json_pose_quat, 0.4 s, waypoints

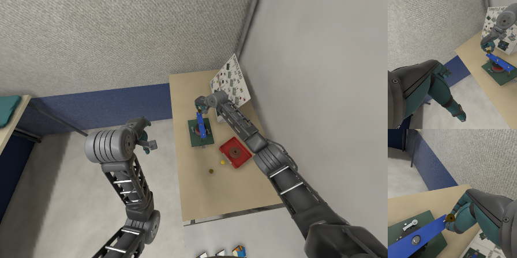R 702 -122 152, 0 0 -100, 85 53 0, 10, tips 16 29 124, 15 63 125, 7 45 63, -10 42 56. L 451 140 380, 0 0 -100, -100 0 0, 96, tips 15 12 123, 21 -106 124, 4 -106 125, -13 -107 122. Base. Head -9 63. Camera 223 -9 846, 45 -7 -89, -15 -99 0
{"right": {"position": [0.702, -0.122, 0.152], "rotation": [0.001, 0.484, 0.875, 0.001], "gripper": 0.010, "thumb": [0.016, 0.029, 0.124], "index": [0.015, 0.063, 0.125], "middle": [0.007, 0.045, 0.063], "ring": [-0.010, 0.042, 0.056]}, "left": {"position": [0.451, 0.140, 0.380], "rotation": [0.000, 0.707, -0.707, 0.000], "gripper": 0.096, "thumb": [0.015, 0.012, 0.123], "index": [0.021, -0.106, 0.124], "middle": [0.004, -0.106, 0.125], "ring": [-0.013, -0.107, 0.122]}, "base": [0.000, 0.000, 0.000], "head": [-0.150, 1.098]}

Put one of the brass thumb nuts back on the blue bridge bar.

{"right": {"position": [0.699, -0.118, 0.143], "rotation": [0.001, 0.481, 0.876, 0.000], "gripper": 0.000, "thumb": [0.017, 0.046, 0.119], "index": [0.018, 0.047, 0.119], "middle": [0.007, 0.044, 0.064], "ring": [-0.010, 0.042, 0.057]}, "head": [-0.150, 1.097]}
